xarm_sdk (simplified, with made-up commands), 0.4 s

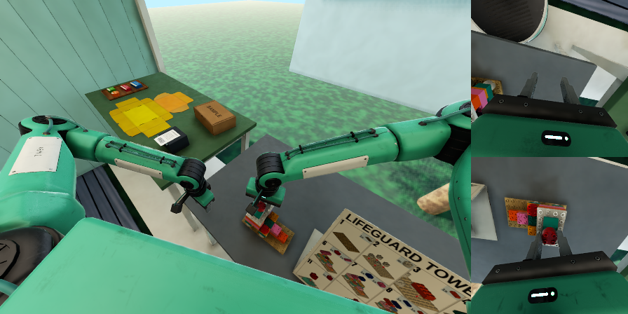R 390 -5 137, 0 -1 -100, 13 99 -1, 30. L 360 217 81, 0 0 -100, 42 91 0, 48. Base. Head 15 48. Camera 127 21 668, 65 17 -74, 26 -97 0
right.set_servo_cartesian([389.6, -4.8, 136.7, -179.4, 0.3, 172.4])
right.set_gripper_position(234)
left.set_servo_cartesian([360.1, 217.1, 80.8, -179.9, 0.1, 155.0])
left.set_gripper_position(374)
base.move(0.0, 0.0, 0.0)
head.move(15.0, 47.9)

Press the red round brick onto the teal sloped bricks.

right.set_servo_cartesian([391.7, -5.8, 136.6, -179.3, 0.2, 172.4])
right.set_gripper_position(373)
left.set_servo_cartesian([361.6, 217.4, 80.8, -179.9, 0.0, 155.0])
base.move(0.1, 0.0, 0.0)
head.move(14.8, 47.9)
